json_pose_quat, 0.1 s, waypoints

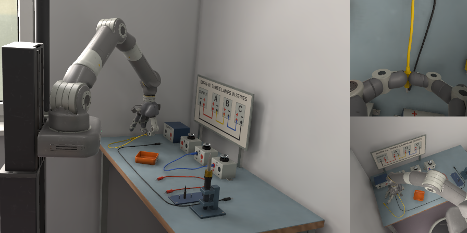R 387 550 869, 1 3 -100, -48 88 2, 1, tips 0 -14 158, 30 108 170, 0 10 160, -30 98 176. Camera 204 -1486 1487, 15 96 -24, 99 -14 7
{"arm": {"position": [0.387, 0.550, 0.869], "rotation": [0.009, -0.246, 0.969, 0.015], "gripper": 0.001, "thumb": [0.000, -0.014, 0.158], "index": [0.030, 0.108, 0.170], "middle": [0.000, 0.010, 0.160], "ring": [-0.030, 0.098, 0.176]}}

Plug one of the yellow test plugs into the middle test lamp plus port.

{"arm": {"position": [0.378, 0.554, 0.940], "rotation": [0.056, -0.238, 0.969, 0.039], "gripper": 0.000, "thumb": [0.000, 0.003, 0.146], "middle": [0.000, -0.018, 0.140]}}
